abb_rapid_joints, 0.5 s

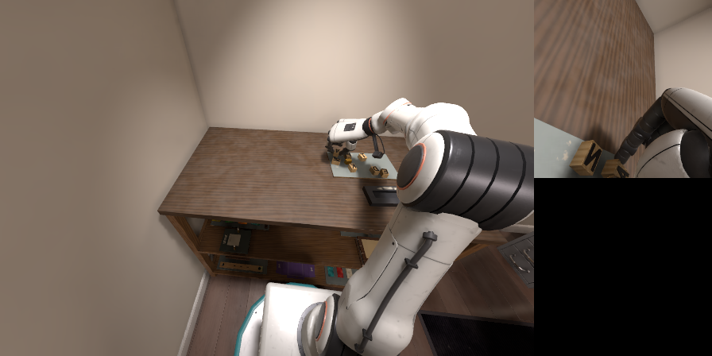R joints 19 17 93 30 64 -139, 705 -78 45, 41 -14 -90, 32 95 0, 5, tips 22 47 176, 23 85 178, 10 61 93, -14 58 83, -30 58 75. Torso joints 328. Base. Camera 22 165 546, 69 8 -72, 11 -99 0
MoveAbsJ [18.8,17.4,92.6,29.9,64.4,-139.2], vmax, fine, tool0;
g_MoveTo 5.0;
Set_thumb [21.6,46.9,176.1];
Set_index [22.8,85.1,177.9];
Set_middle [9.5,61.3,92.8];
Set_ring [-13.8,57.7,82.6];
Set_little [-30.2,57.9,74.6];
Set_torso [327.9];
Set_base [0.0,0.0,0.0];

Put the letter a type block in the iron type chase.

MoveAbsJ [15.6,9.0,100.4,28.6,49.3,-116.5], vmax, fine, tool0;
g_MoveTo 0.0;
Set_thumb [22.5,57.9,173.4];
Set_index [24.2,75.1,175.0];
Set_middle [9.5,63.7,89.5];
Set_ring [-14.2,60.0,79.6];
Set_little [-30.2,58.7,72.6];
Set_base [0.0,-0.1,0.0];
